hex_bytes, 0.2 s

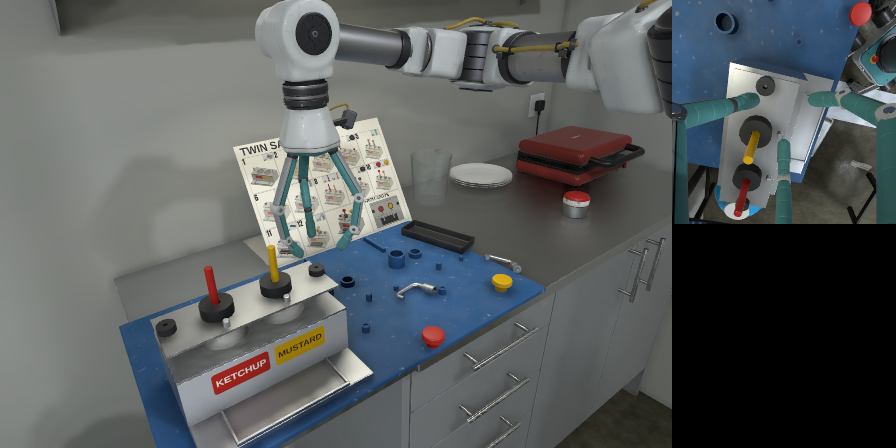R -46 308 584, -1 100 0, 28 0 -96, 59, tips 0 -36 200, 31 18 199, -31 18 199. Base. Camera 525, -2 43 90, 100 6 0

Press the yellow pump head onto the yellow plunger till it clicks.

A417C68E0800800800A96800800800800800800800800800800800800
